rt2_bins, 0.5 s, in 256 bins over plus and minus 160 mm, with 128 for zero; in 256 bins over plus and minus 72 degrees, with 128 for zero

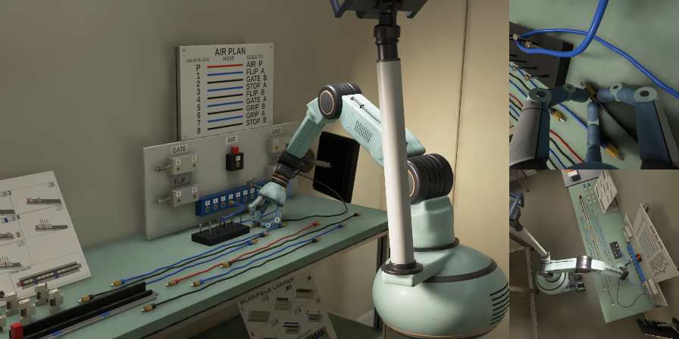R 577 -79 5, 12 52 -85, -19 -82 -53, 13, tips 0 -17 132, 14 5 132, -11 5 133. Base. Camera -790 1548 659, 63 -74 -21, -76 -65 1

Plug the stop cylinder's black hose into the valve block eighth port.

0 127 123 149 128 128 128 255 128 131 126 121 124 125 129 127 125 128 128 128
